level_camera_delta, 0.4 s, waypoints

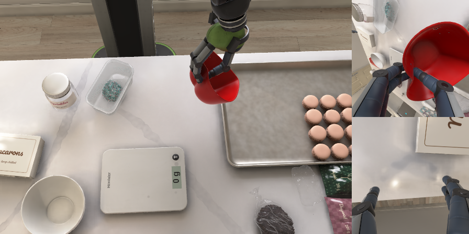R -580 846 369, 0 100 0, 5 0 -100, 126, tips 0 -75 146, 12 74 147, -12 74 147. L 70 687 437, -43 83 -36, 87 49 10, 1, tips 0 12 144, 12 -7 146, -12 -6 145. Camera 1791, 1 90 43, 100 -1 0

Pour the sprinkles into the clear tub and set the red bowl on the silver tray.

R500500500 L575538490510510459499t500482491i500518490m500517491
